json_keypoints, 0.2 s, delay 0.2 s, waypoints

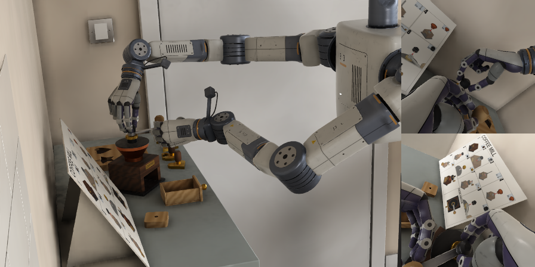R 659 -339 187, 0 0 -100, 58 82 0, 24, tips 15 27 124, 24 66 126, 7 66 126, -10 40 66, -21 39 59. L 568 -336 181, 24 -96 -17, -97 -24 0, 12, tips 15 -33 125, 21 -60 125, 4 -60 125, -12 -61 122, -28 -63 109. Camera 842 1465 747, -20 -93 -31, -97 23 -6
{"right": {"points": [659.2, -338.6, 307.4, 646.7, -356.5, 187.4, 671.9, -320.7, 187.4], "thumb": [14.8, 27.3, 124.3], "index": [24.1, 66.2, 125.7], "middle": [6.5, 66.0, 125.7], "ring": [-9.7, 40.5, 66.2], "little": [-21.0, 39.4, 59.2]}, "left": {"points": [539.0, -221.6, 201.8, 552.2, -340.1, 180.9, 582.9, -332.4, 180.8], "thumb": [15.3, -33.4, 124.7], "index": [21.1, -60.0, 125.3], "middle": [4.1, -60.0, 125.2], "ring": [-12.5, -61.0, 121.8], "little": [-27.6, -62.8, 109.1]}}

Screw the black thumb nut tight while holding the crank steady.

{"right": {"points": [659.1, -339.4, 307.0, 650.1, -345.3, 187.1, 667.8, -333.8, 187.0], "thumb": [17.8, 52.6, 116.2], "index": [22.6, 52.6, 122.0], "middle": [5.6, 52.1, 120.4], "ring": [-9.7, 40.5, 63.2], "little": [-21.0, 39.4, 56.2]}, "left": {"points": [539.2, -221.3, 202.0, 552.3, -339.8, 181.0, 583.2, -332.1, 181.0], "thumb": [15.4, -33.2, 124.7], "index": [21.1, -60.2, 125.3], "middle": [4.1, -60.2, 125.3], "ring": [-12.5, -60.1, 121.7], "little": [-27.6, -63.3, 109.1]}}
